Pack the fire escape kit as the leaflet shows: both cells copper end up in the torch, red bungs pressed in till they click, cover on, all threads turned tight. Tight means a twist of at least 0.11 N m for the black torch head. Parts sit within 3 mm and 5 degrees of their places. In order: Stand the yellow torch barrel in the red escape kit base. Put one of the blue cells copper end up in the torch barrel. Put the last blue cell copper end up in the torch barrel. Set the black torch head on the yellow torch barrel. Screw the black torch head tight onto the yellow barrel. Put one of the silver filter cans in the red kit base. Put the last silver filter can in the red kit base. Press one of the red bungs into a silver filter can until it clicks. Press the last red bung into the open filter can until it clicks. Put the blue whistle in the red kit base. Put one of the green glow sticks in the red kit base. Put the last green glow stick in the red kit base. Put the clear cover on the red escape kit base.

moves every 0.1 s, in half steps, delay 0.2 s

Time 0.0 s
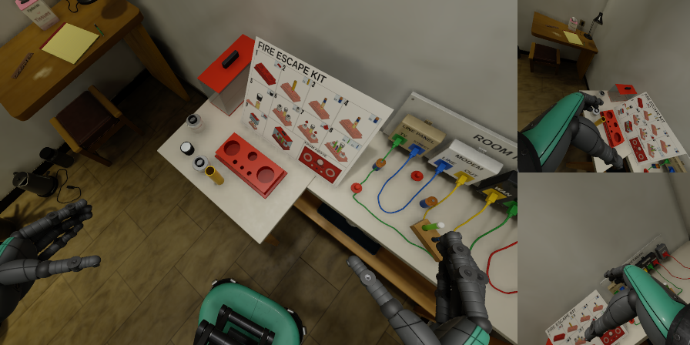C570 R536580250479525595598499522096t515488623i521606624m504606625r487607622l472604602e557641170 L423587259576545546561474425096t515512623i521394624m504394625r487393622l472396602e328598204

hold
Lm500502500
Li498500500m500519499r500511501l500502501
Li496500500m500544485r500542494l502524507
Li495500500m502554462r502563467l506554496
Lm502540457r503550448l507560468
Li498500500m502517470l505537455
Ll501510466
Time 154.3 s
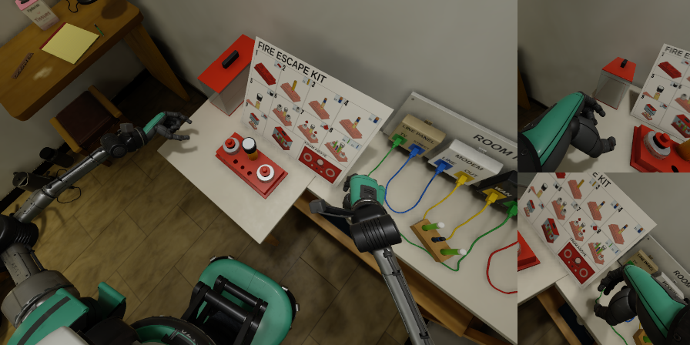C570 R545656283495600503535499594023t515528624i523566625m506566625r490540566l479539560e557623176 L421667350578562498497501400028t515483624i515424625m506457574r490460566l479461559e328627261

R599494455500504500500
R598494453501506502500
R599494455
R599494455500504500500
R599494455500504500500
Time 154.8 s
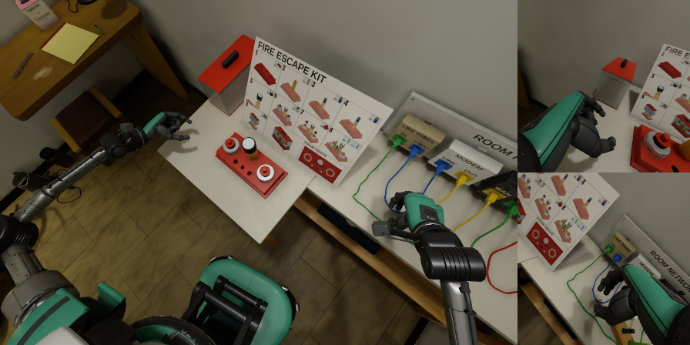C570 R572655272493600503538500592023t515528624i523566625m506566625r490540566l479539560e558624165 L421667350578562498497501400028t515483624i515424625m506457574r490460566l479461559e329627261

R598494453500506500500e498494480
R599496452
R592498456502504499500
R567522468500504500500
R538540482
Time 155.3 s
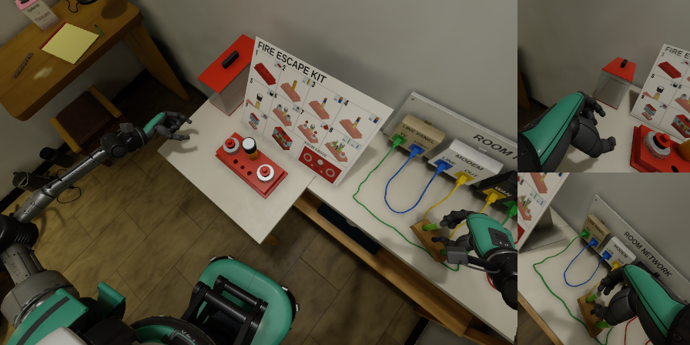C570 R597654260492600504541500591023t515528624i523566625m506566625r490540566l479539560e558623161 L421667350578562498497501400028t515483624i515424625m506457574r490460566l479461559e329627261

R517532493
hold
hold
hold
hold
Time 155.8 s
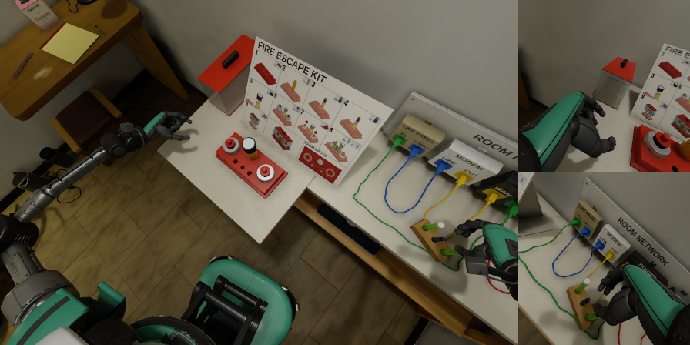C570 R603659258492600504542500591023t515528624i523566625m506566625r490540566l479539560e558625160 L421667350578562498497501400028t515483624i515424625m506457574r490460566l479461559e329627261

R495518503
R489536506t500501500i500499500m500498500
R489546504t500504499m500498499r500500499l500500499
R490544503t500501500m500499500r500501500
R492542502t500503500m500499500
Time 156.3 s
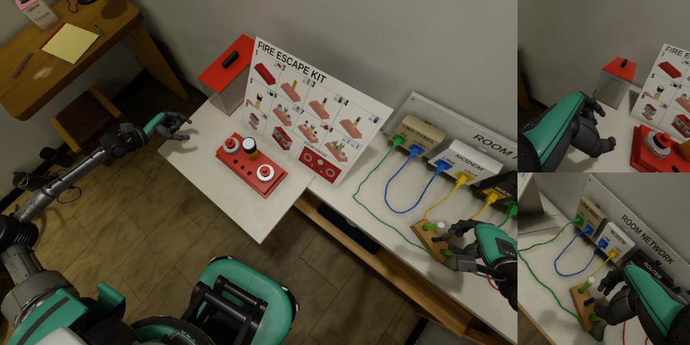C570 R601666259492600504542500591021t515529624i523565625m506565625r490540566l479539560e558626160 L421667350578562498497501400028t515483624i515424625m506457574r490460566l479461559e329627261

R496536502t501506499i500498499m500497499r500500498l501500498
R498520501t500499500i500500501m501500500r500499500l500500501
R498508501i500500501m500501501r500500501l500500501
Rm500502501
Rt500501501i500497500m500497500
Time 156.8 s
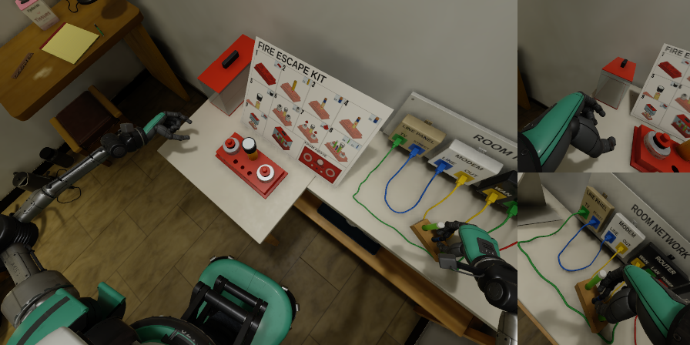C570 R600673259492600504542500591019t515531624i524565626m507564625r490540566l478539559e558628159 L421667350578562498497501400028t515483624i515424625m506457574r490460566l479461559e329627261

Rt500504501i500494500m500494500
Ri500494500
Rt500506500i500493500m500494500
Rt500506500i500493500m500494500
Rt500506500i500493500m500494500
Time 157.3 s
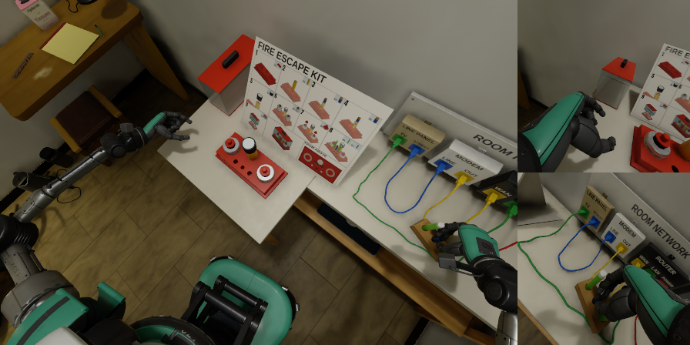C570 R600673259492600504542500591009t515534625i524558626m506558626r490540566l478539560e558628159 L421667350578562498497501400028t515483624i515424625m506457574r490460566l479461559e329627261

Rt500503499i500497499m500499499
Rt501507497i499496498m500498498r500500498l501500499
Rt501511496i499496497m499496497r500500497l501500497
Rt501510496i499499498m499497498r500500497
Rt501508498m500497499r500500497l500500497
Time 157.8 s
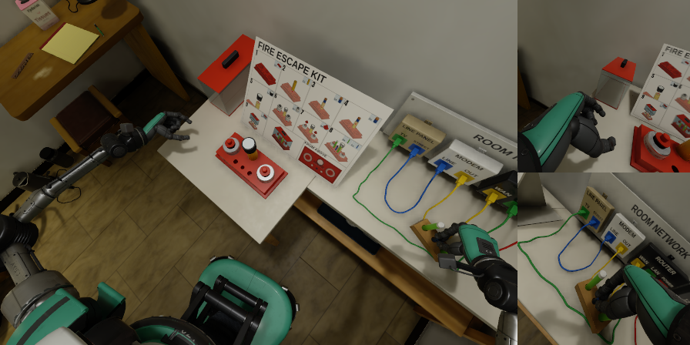C570 R600673259492600504542500591003t515536625i524552626m506555625r490540565l479539558e558628159 L421667350578562498497501400028t515483624i515424625m506457574r490460566l479461559e329627261

Rt501506498r500500497
Rr500500497l500500498
R500496500m500496498r500500497l500501498 L496500502
R500486500r500501498 L481500508
R500474500l500501498 L462498518
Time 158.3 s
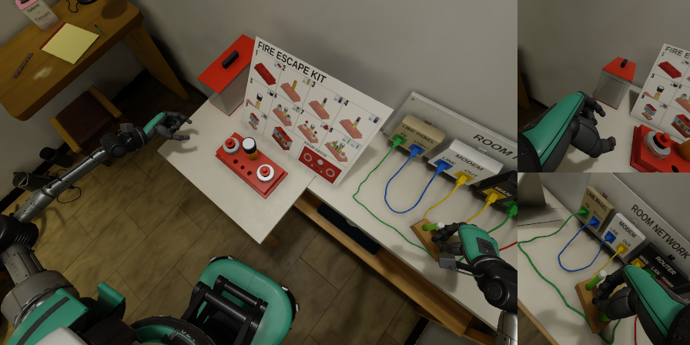C570 R600673259492600504542500591003t515537624i523554625m507556626r490540560l479540554e558628159 L420667350578562498497501400028t515483624i515424625m506457574r490460566l479461559e329627261

R499468498m499496498r499501499 L442498527
R496466497t500506498r499501499 L430498534
R484468488r500501499 L435500531
R469470476m500496498r500501499l500501499 L450498525
R456480465i500497499r500501499 L473498513
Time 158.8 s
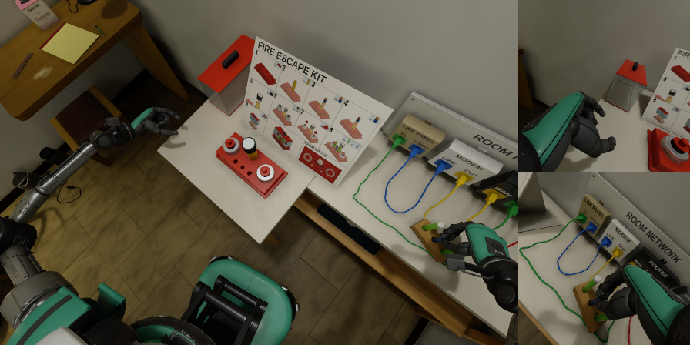C570 R599665258492600504542500591001t515538624i523554625m506555625r490542558l478541553e558627158 L406667357578562498497500400028t515483624i515424625m506457574r490460566l479461559e327628260

R451492461t500507498m500496498r500501499
R469500473r500501499
R490502490i499497499m500495498r500500499 L500500500
Rr500500499l500500499
hold
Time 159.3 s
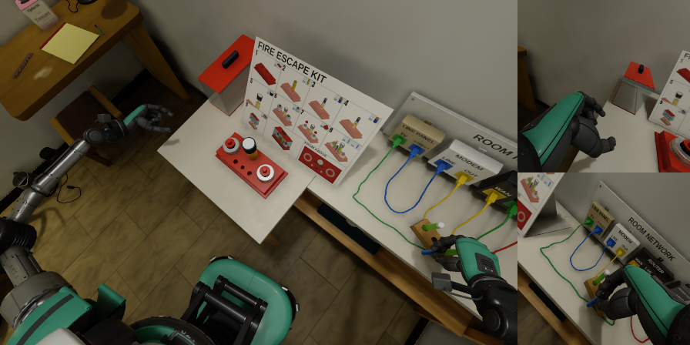C570 R590663251493600504543500590001t515538624i524553625m506555625r490543557l478542552e556626148 L403667359578562498497501400028t515483624i515424625m506457574r490460566l479461559e327628260

B500501499
B503507495
B507518487
L497504504499500498500 B513531478
R493496508 B518542470
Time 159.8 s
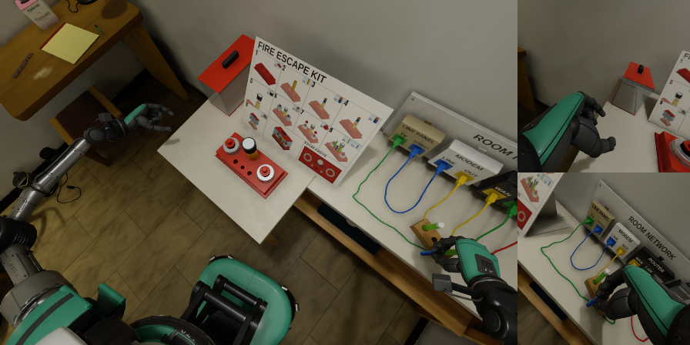C570 R590663250492600504544500590001t515538624i524553625m506555625r490543556l478542551e553626149 L404666361578562497496501400028t515483624i515424625m506457574r490460566l479461559e326628264

B522551464
B524556460
B525558458
B524557459
B522552462
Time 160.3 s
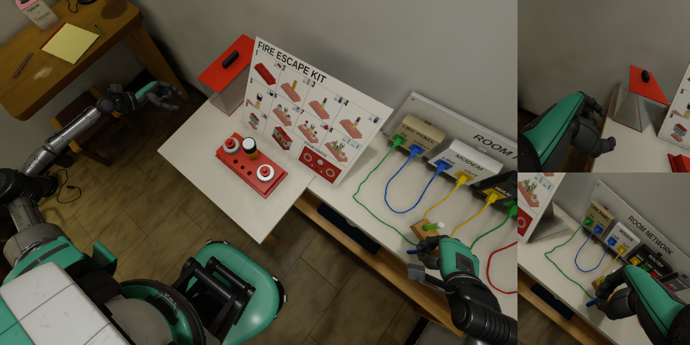C570 R580663252493600505556500583001t515538624i524553625m506555625r490543556l478542551e531626155 L410667386578561486482500402028t515483624i515424625m506457574r490460566l479461559e321628299

B519545468
B515535475
B509523483
L503494494 B504510492
hold
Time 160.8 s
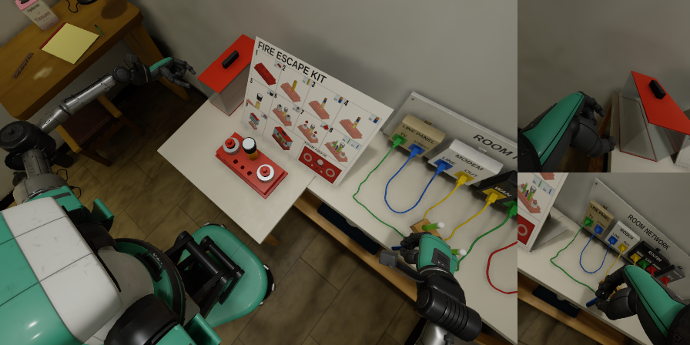C570 R572663254494600505564500577001t515538624i524553625m506555625r490543556l478542551e513626163 L418668406576561478472500404028t515483624i515424625m506457574r490460566l479461559e320628329

Rt499506498
hold
hold
hold
hold
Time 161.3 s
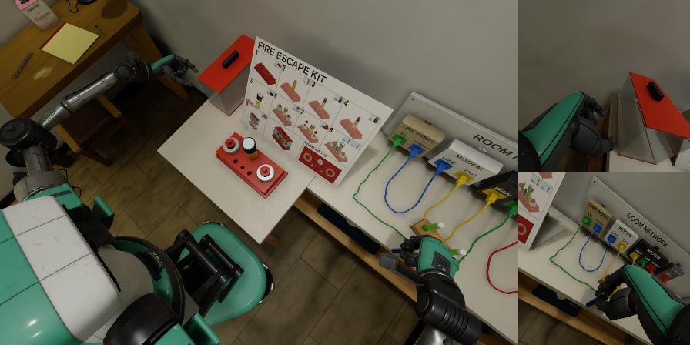C570 R572663253494600505564500576001t515538624i524553625m506555625r490543556l478542551e513626163 L419667406576562478471500404028t515483624i515424625m506457574r490460566l479461559e321628329

hold
hold
hold
hold
R474492514500508500500 L502500473
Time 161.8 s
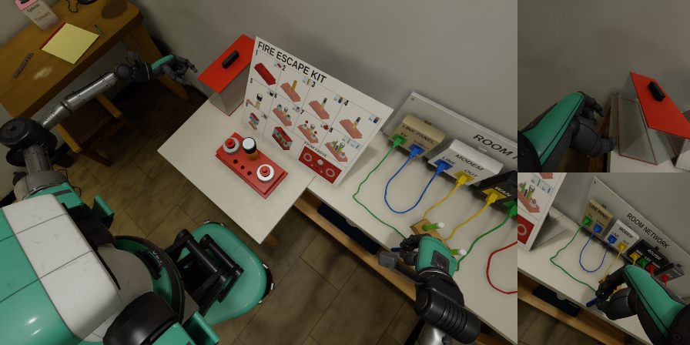C570 R572663253494600505564500576001t515538624i524553625m506555625r490543556l478542551e512626163 L419667406576562478472500404028t515483624i515424625m506457574r490460566l479461559e320628329

R446486527500516500500 L503500442500502500500
R423480538500522500500 L502500418500504500500
R410478545500526500500 L504500405
R404476550501528501500 L505500398500504500500
R404478550500528503500 L507502397
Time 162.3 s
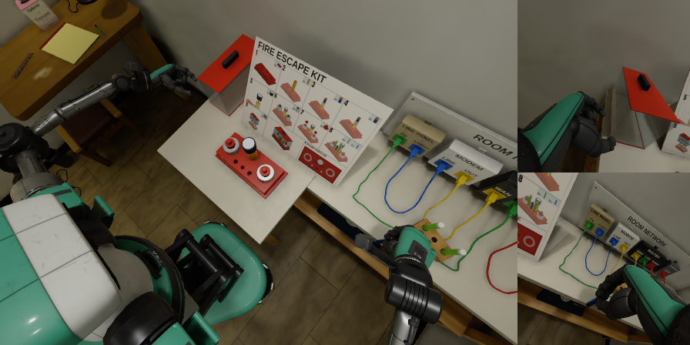C570 R558660261495600506575500566001t515538624i524553625m506555625r490543556l478542551e512625162 L419667390575562477470501405028t515483624i515424625m506457574r490460566l479461559e313627322

R404478550500528503500 L507500397497504500500
R404478550499530501500e525492559 L507500400497506500500
R404480550499530501500e527486569 L505502412
R403484551500530503500 L504502432500504500500
R403488551501530501500 L504500460
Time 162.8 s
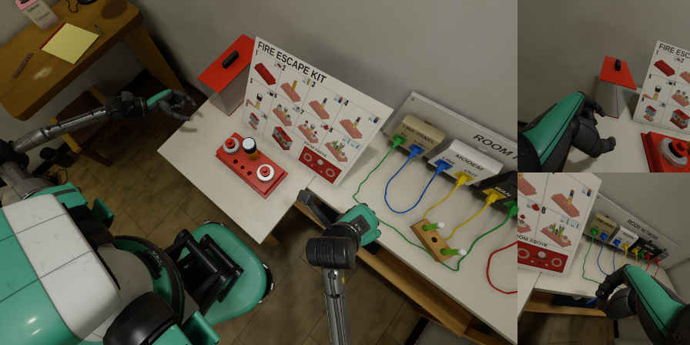C570 R532654273497600507590500543001t515538624i524553625m506555625r490543556l478542551e518624175 L421667364574562474467500406028t515483624i515424625m506457574r490460566l479461559e304624311

R401492550499530501500
R401498550499528501500 L501500499
R401504550499528501500e497474619
R401508550500530503500e484452617
R403510549500530503500e472436613
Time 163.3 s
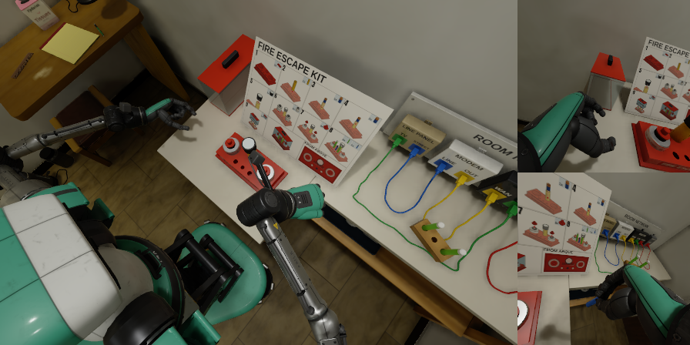C570 R506653286499600508598500518001t515538624i524553625m506555625r490543556l478542551e521620203 L421668359574562473466500406028t515483624i515424625m506457574r490460566l479461559e303624310

R403516549499530501500e461434609
R403518549500530500500e446436609
R403518549501530501500e432438603 Le500502500
R404518547501530501500e423444596
R404518547500528503500e407444591
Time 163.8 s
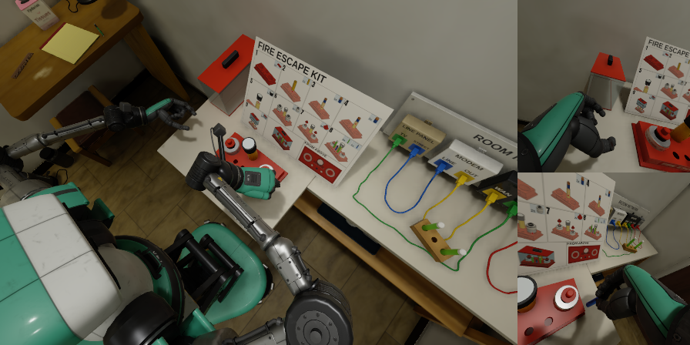C570 R481657299501600508599500490001t515538624i524553625m506555625r490543556l478542551e509603232 L421668359574562473466500406028t515483624i515424625m506457574r490460566l479461559e303624310

R407518547500528503500t499506498m500494497e403456581
R418516542501524501500e413478569
R434516532500520500500
R463506519
hold
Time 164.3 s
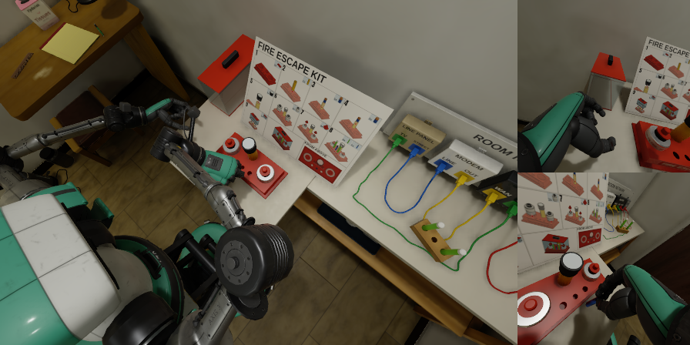C570 R459662310503600507594499467001t515538624i524553625m507555625r490543556l478542551e486595252 L421668359574561473466500406028t515483624i515424625m506457574r490460566l479461559e303624310

R500498500501500501500
hold
R501500501
R511502509497498500500i500499500e503514506
R521502516494500497500e505530511
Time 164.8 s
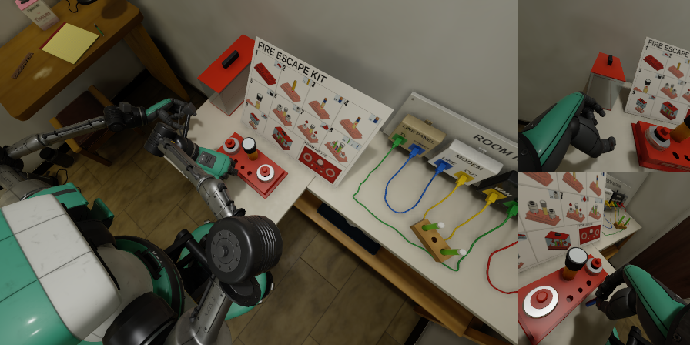C570 R457662311503600508594500465001t515538624i524553625m507555625r490543556l478542551e485596254 L421667359574562473466500406028t515483624i515424625m506457574r490460566l479461559e303624310

R528502520492500497500e507536513
R529502522492500497500t499504499i499499500m499496498e504530513
R528504520494500497500r500500501l501500501e498522510
R524504519494500497500e496518510
R515504510m500496498l501499502
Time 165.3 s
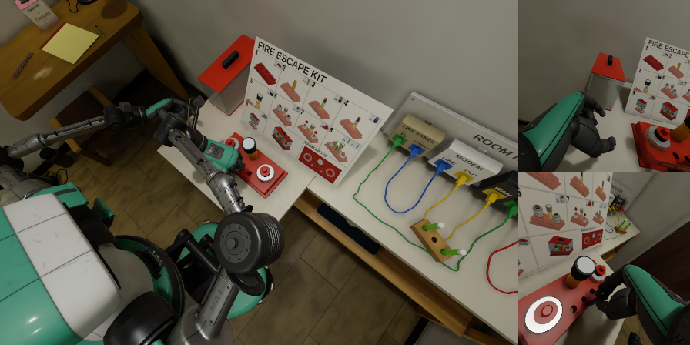C570 R464663316505600501594496465001t515538624i523553626m506555625r490543556l478542551e486604256 L421668359574562473466500406028t515483624i515424625m506457574r490460566l479461559e303624310

R506508503499500499500
R500510500
R500508500r500499501
R500510500e503512503
R500512500t500506498
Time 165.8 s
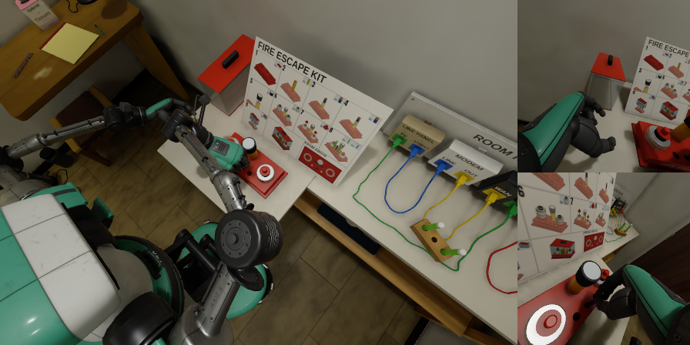C570 R466664317506600499594494465001t514537624i523553626m506555625r490542558l479541553e485605257 L421667359574561473466500406028t515483624i515424625m506457574r490460566l479461559e303624310

R500512500t500507498i500498499m500495498r500501499l500501499
Rr500501498
hold
Rl500500499
R500508500
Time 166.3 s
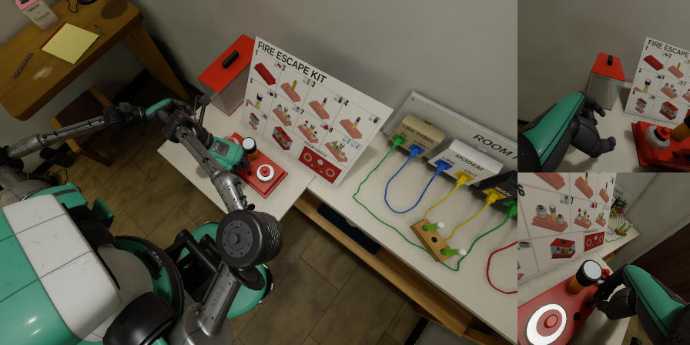C570 R466665317506600500594494465002t514537624i524553625m506555625r490543557l478542552e486607258 L421667359574562473466500406028t515483624i515424625m506457574r490460566l479461559e303624310

R500498500
R500490500
R497488503501500499500
R494492506503500497500
R496500504t500507498i499497499r499501499
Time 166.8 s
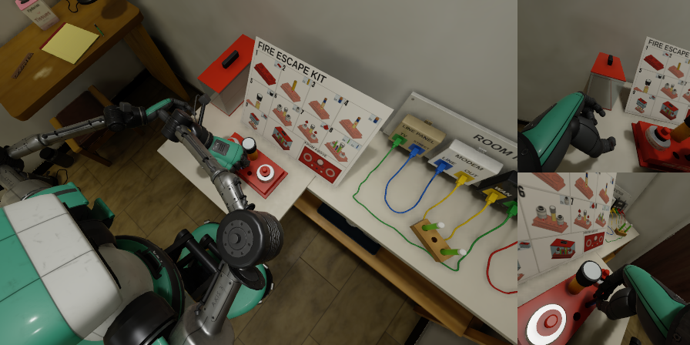C570 R466663318506600500594494465001t514538624i524553625m506555625r490543557l478541551e485606258 L421668359574562473466500406028t515483624i515424625m506457574r490460566l479461559e303624310

R499506501
R501508499
R501508499t501507498i499496499
R500510500
R500512500
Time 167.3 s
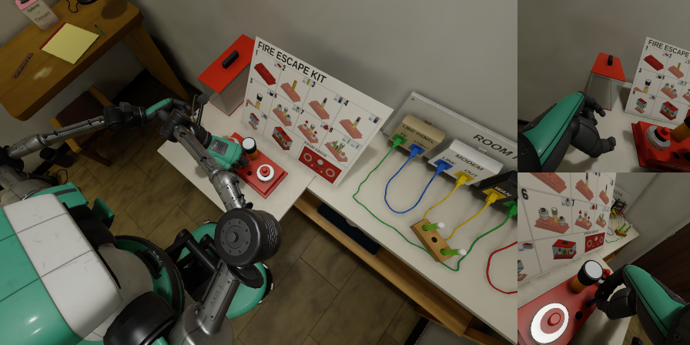C570 R465664318507600501594494465001t514538624i524553625m506555625r490543556l478541551e485607258 L421667359574562473466500406028t515483624i515424625m506457574r490460566l479461559e303624310

R500512500
hold
hold
R501500501
R501492501497500500500e494490500
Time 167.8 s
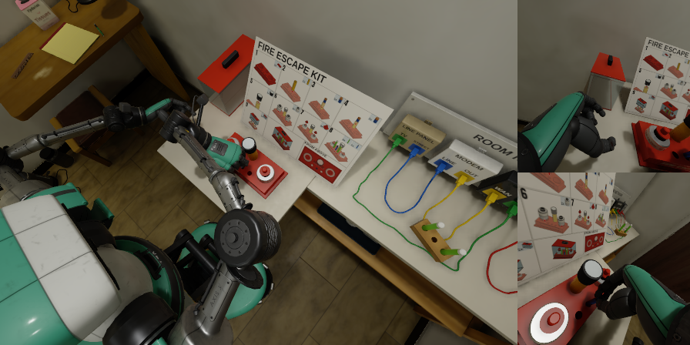C570 R465665318507600501594493465001t514538624i524552625m506554625r490543556l478541551e485607258 L421667359574561473466500406028t515483624i515424625m506457574r490460566l479461559e303624310

R501490501492500500500e487484501
R499492499487500501500e480482505
R499500499e484490507
R500504500
R500508500
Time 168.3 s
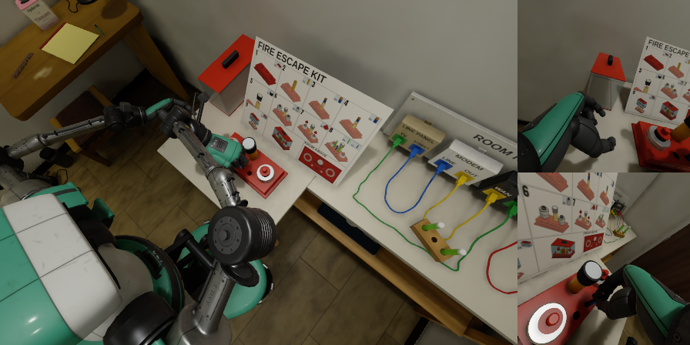C570 R465663318507600494594492466001t515538624i524553626m506555625r490543556l478541551e482604259 L421667359574561473466500406028t515483624i515424625m506457574r490460566l479461559e303624310

R501510499
R500510500
R500508500e503512503
hold
hold
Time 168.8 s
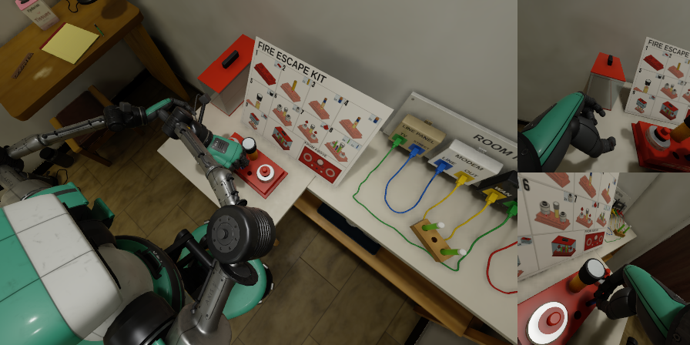C570 R465666318507600494594492466001t515538624i524553626m506555625r490543556l478541551e482605259 L421667359574561473466500406028t515483624i515424625m506457574r490460566l479461559e303624310

hold
hold
R499510499
R499522499
R500528500e506528506
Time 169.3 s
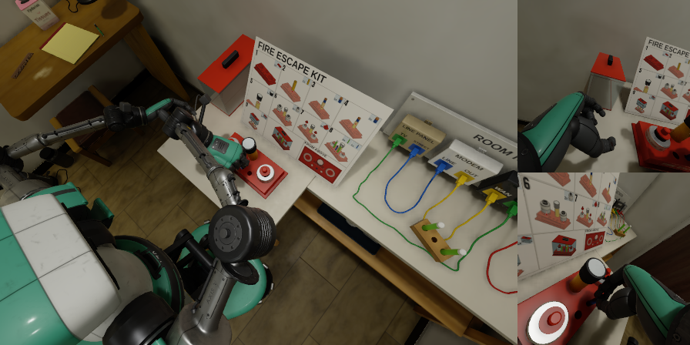C570 R465667318507600494594492466001t515538624i524553626m506555625r490543556l478541551e482606259 L421667359574561473466500406028t515483624i515424625m506457574r490460566l479461559e303624310

R500526500t501505499m500497499
R501516499t500502500i500499500m500499500
Rt500499500i500501500m500501500
Ri500502500m500502500
Rt500498500i500502500m500502500
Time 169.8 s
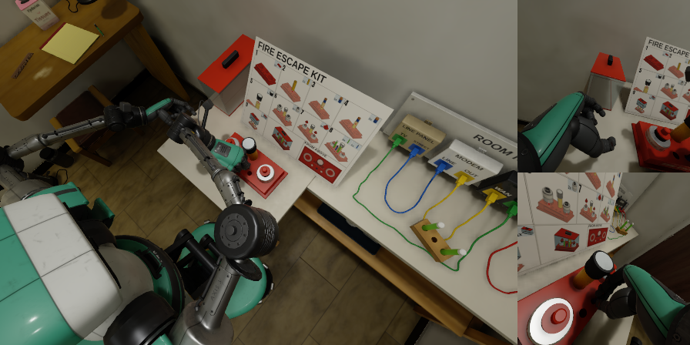C570 R465671318507600494594492466002t514537625i524553626m506555625r490543556l478541551e483610260 L421667359574562473466500406028t515483624i515424625m506457574r490460566l479461559e303624310

Rt500498500i500503500m500503500
Rt500494500i500508500m500506500r500499501l500499501
Rt501493500i500510500m500506500r500500503l500499504
Rt501495500i500507500r500499504l500499503
Rt500499500m500502500r501496505l501499506
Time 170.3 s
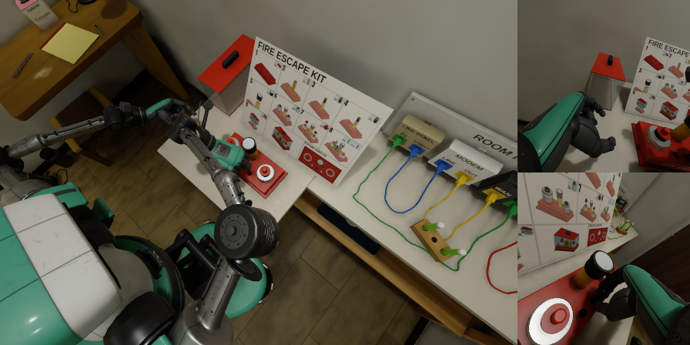C570 R465672318507600494594492466015t514531624i524561626m506562625r490543557l478541552e483610260 L421668359574562473466500406028t515483624i515424625m506457574r490460566l479461559e303624310

Rr500498505l501499504
Rr500499505l501499504
hold
Rr500500502
hold
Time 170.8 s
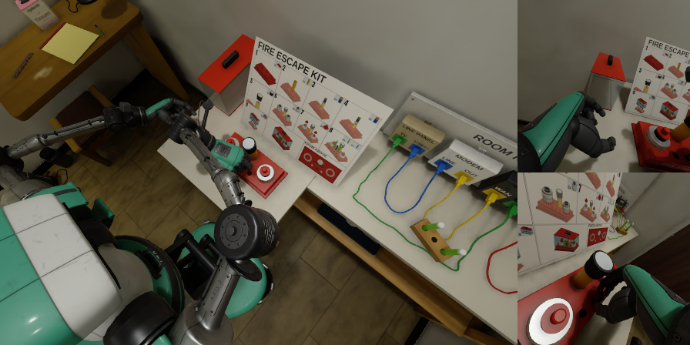C570 R465672318507600494594492466019t515530624i524564626m506563625r490540565l479539559e483610260 L421668359574562473466500406028t515483624i515424625m506457574r490460566l479461559e303624310

hold
hold
R500472500e496478496
R500448500e492462494
R499458499e493470496
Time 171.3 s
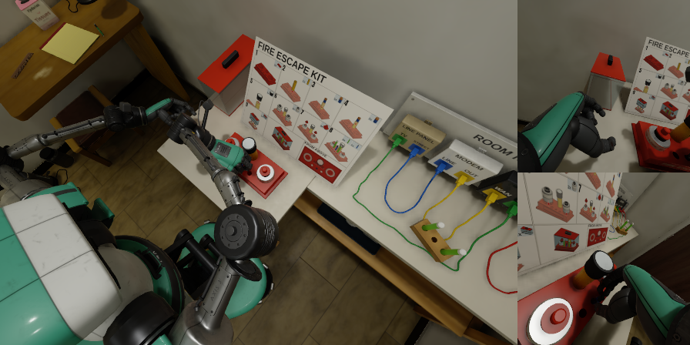C570 R465670318507600494594492466019t515530624i524564626m506563625r490540566l479539559e483609260 L421668359574562473466500406028t515483624i515424625m506457574r490460566l479461559e303624310

R499486499e497488497
hold
hold
hold
hold
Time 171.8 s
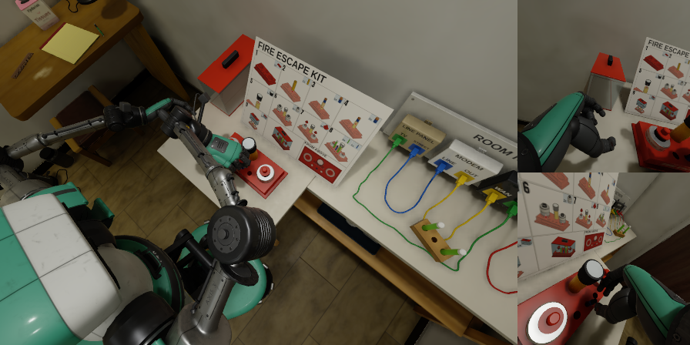C570 R465665318507600494594492466019t515530624i524564626m506563625r490540566l479539559e482605259 L421668359574562473466500406028t515483624i515424625m506457574r490460566l479461559e303624310

hold
hold
Rt500495501i499506501m500497498
Rt500483502i497519502m499486486
Rt500469501i494532500m499482469
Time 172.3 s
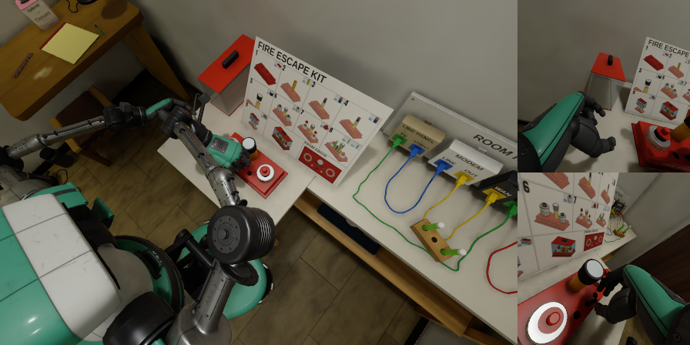C570 R465665318507600494594492466020t514529625i524566626m506563625r490540566l479539559e482605259 L421668359574562473466500406028t515483624i515424625m506457574r490460566l479461559e303624310

Rt500465498i495533497m500485459
Rt501475496i494522496m501495467
Rm501500483
Rm501500493
hold
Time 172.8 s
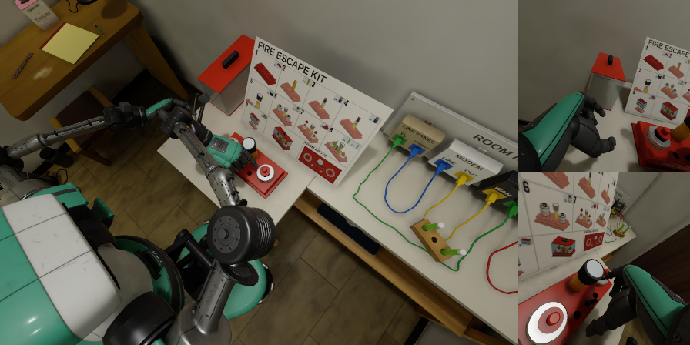C570 R465665318507600494594492466070t515490623i516606624m506544577r490540566l479539559e482605259 L421668359574562473466500406028t515483624i515424625m506457574r490460566l479461559e303624310

Rt500499500
hold
hold
R526492484506500497500t500508502i500497501
R553486469510502496500t500514502i500492502e549478459
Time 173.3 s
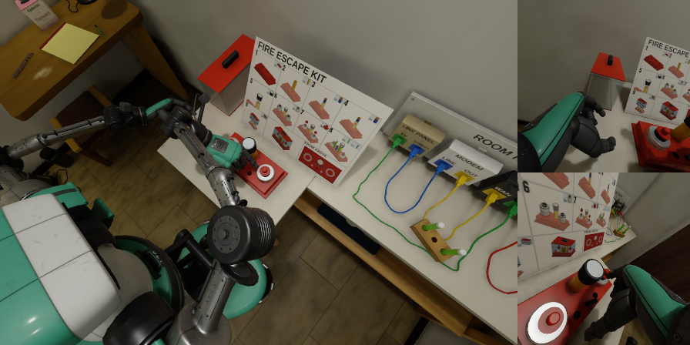C570 R465665318507600494594492466072t515488623i515606624m507543574r490540566l479539559e482605259 L421668359574562473466500406028t515483624i515424625m506457574r490460566l479461559e303624310

R577478457516504493500t500515501i500489502e555448436
R587476450519504493500t500511500i500488501e544426425
R592474446520504492500t500509500i500489500e546434415
R593474444517504492500t500511500i500490500e540444412
R595476446517504492500t500512500i500490500e540458409
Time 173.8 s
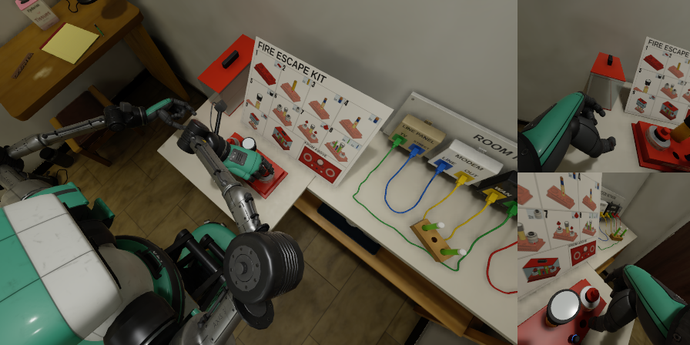C570 R485659308512599509592492462045t515506625i515590626m507543574r490540566l479539559e495592242 L421667359574561473466500406028t515483624i515424625m506457574r490460566l479461559e303624310

R595474446520504492500t500510500i500490500e542474405
R595476446520504492500t500509500i500490500e546494403
R593480444519504491500t500499499i500499499e548510402
R595482446519504491500t500505499i500494499m500500498r500500499l500500499e540516403
R595486446519504491500t500502500m499500500r500500501l500500501e533520402
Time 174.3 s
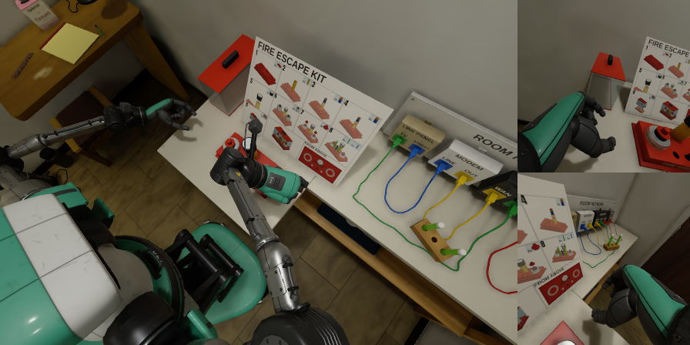C570 R510653294520595526590493458024t515520625i515576626m507543574r490540566l479539559e507587217 L421667359574561473466500406028t515483624i515424625m506457574r490460566l479461559e303624310

R595490446520504492500t500502500i500497500r500500501l501500500e532538400
R596494444520504492500t500506499i500493499m500500498r500500498l501501498e532556397
R598500443519504491500t499500500i500501500m500501500r500501500l501500500e529576400
R596502444519504491500t500504500i500497500m500501500r500500499l500500499e519580404
R595508443519506491500t500498501i500501501m500500502r500500501l500500501e509584411
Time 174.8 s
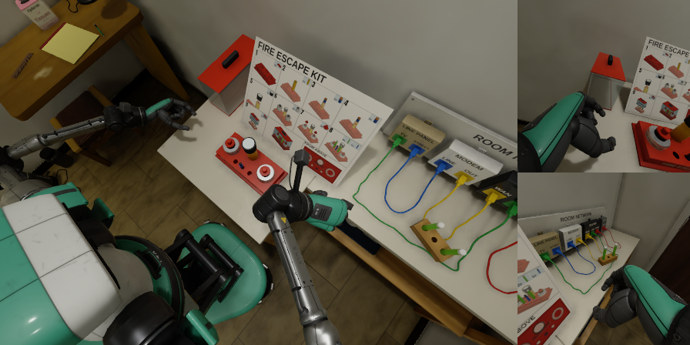C570 R536651281527587542589494454017t515524624i515570625m506543572r490540565l479539558e516599190 L421667359574561473466500406028t515483624i515424625m506457574r490460566l479461559e303624310

R595508443521506491500r500500501l500500501e495568414
R596510441521504491500m500500501
R596510444520504489500t500499500
R596512444519504491500
R595512446520504492500
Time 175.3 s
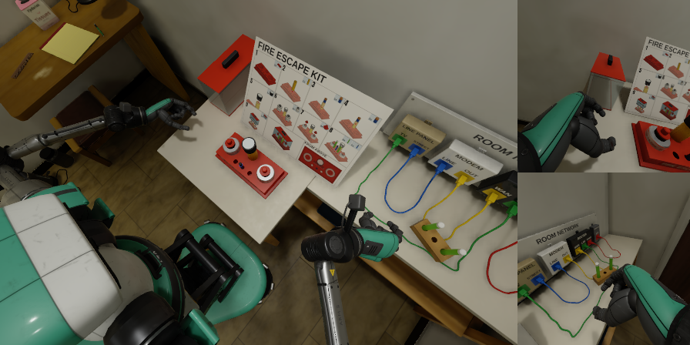C570 R562653266535575556586497450019t515523625i516571626m506543574r490540566l479539560e514617168 L421667359574562473466500406028t515483624i515424625m506457574r490460566l479461559e303624310

R595512446521504491500
R592514451520504492500
R576524478514504495500
R555530506510502496500
R529522516
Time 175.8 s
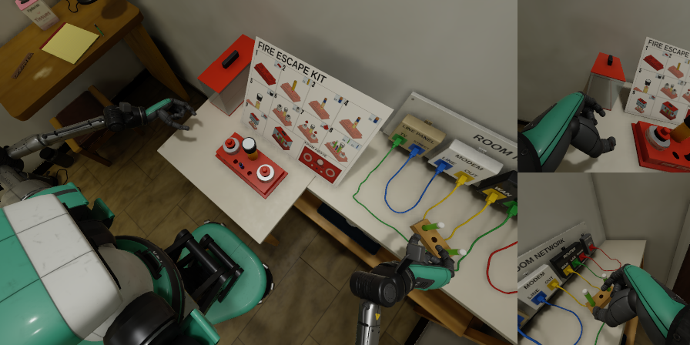C570 R586657255541563566585500447020t515523625i516571626m506543574r490540566l479539560e510624159 L421667359574562473466500406028t515483624i515424625m506457574r490460566l479461559e303624310

hold
hold
hold
hold
R512510516
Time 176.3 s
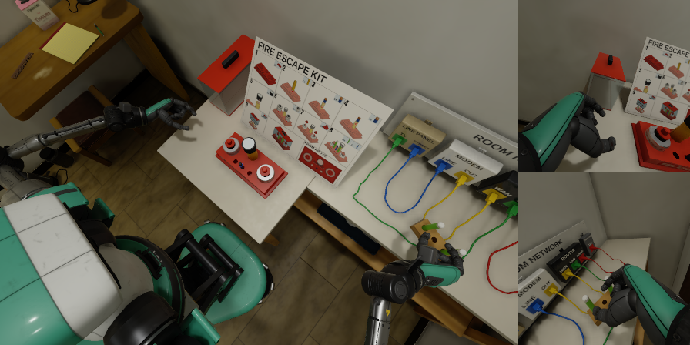C570 R590659257542561567585500447020t515522625i516571626m506543574r490540566l479539560e512623162 L421667359574562473466500406028t515483624i515424625m506457574r490460566l479461559e303624310

R522522529497502500500t500504500i500497500
R526530536t500505499i500496499
R526530536t500509498i500492498m500500497r500500497l500500498
R523526530t500501500i500498500m500501500r500499500l501500500
R518522524t500503500i500496500m500500499r500500499l500500499e512508533
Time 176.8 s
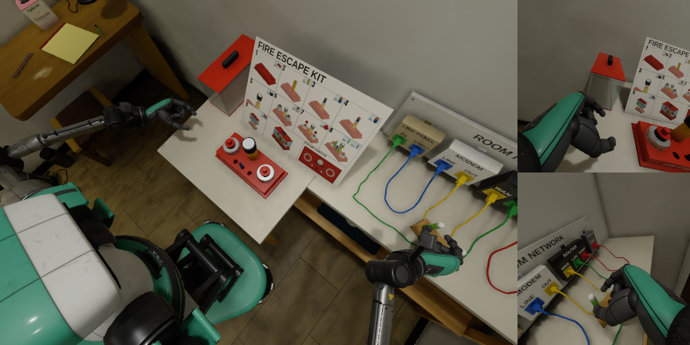C570 R595665264543562566584500446012t515528624i516567625m506543573r490540565l479539559e516621171 L421668359574562473466500406028t515483624i515424625m506457574r490460566l479461559e303624310

R508514514t500497501i499502501m500500502r500500501l500500501
hold
Rr500500501
Rt500503500i500497500
Rt500505500i500495500
